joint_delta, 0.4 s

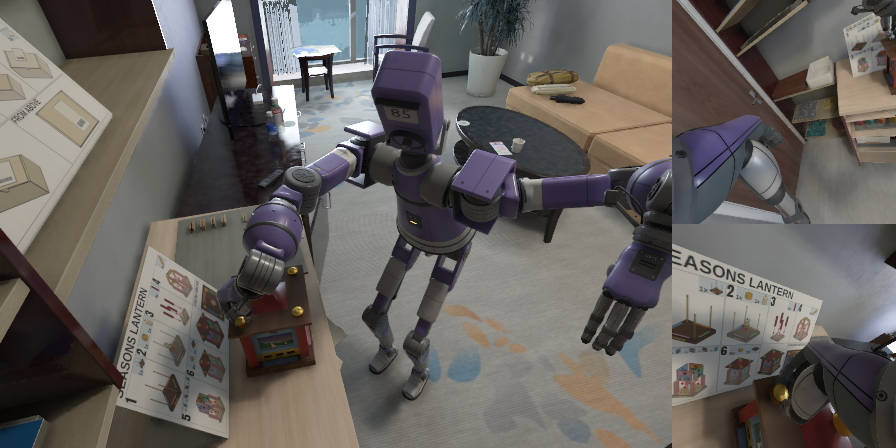R joints 127 -3 -102 35 75 -107 114, 645 -91 209, -1 4 -100, 13 -99 -4, 11, tips 5 34 122, 23 62 125, 6 59 123, -10 43 56. L joints 92 121 -37 106 115 -79 -4, 299 500 368, 1 0 -100, -100 0 -1, 96, tips 15 12 123, 21 -106 124, 4 -106 125, -13 -107 122. Torso joints 423. Base. Camera 860 423 893, -57 -53 -63, -66 75 -4

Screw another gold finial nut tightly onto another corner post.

R498488498474497505488495t509500501i500502500m501505501r500499505 L498498500499499500500500 B500500500
